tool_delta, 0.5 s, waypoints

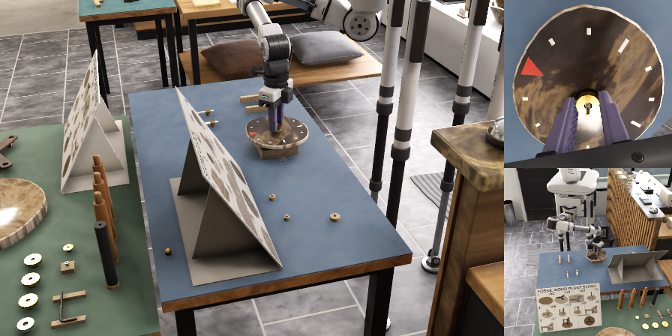R 46 753 1437, 0 100 0, 52 0 86, 25. Base. Camera 834, -2 53 85, 100 3 0

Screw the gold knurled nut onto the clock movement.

R500499501499500512512
